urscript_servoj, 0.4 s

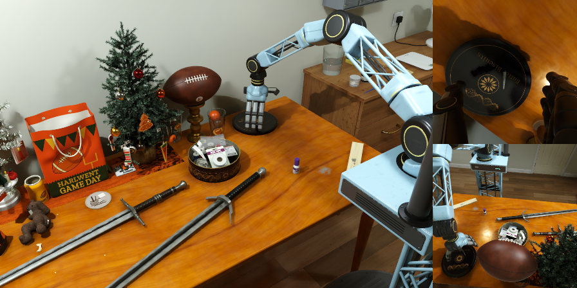R joints 13 65 25 66 -28 54 -119, 909 -1 69, 0 0 -100, -70 71 0, 152, tips 0 -92 176, 30 91 178, 0 90 178, -30 91 178. Torso joints 533. Camera -437 1012 1060, 71 -41 -57, -52 -85 -3
servoj([0.2223, 1.1399, 0.4319, 1.1575, -0.4938, 0.9431, -2.0763])
rq_move(0)
set_thumb([0.000, -0.092, 0.176])
set_index([0.030, 0.091, 0.178])
set_middle([0.000, 0.090, 0.178])
set_ring([-0.030, 0.091, 0.178])
set_torso([0.533])

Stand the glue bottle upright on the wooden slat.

servoj([0.2257, 1.0266, 0.3964, 1.3829, -0.4719, 0.8262, -1.9038])
rq_move(34)
set_thumb([0.000, -0.078, 0.176])
set_index([0.030, 0.075, 0.178])
set_middle([0.000, 0.074, 0.178])
set_ring([-0.030, 0.075, 0.178])
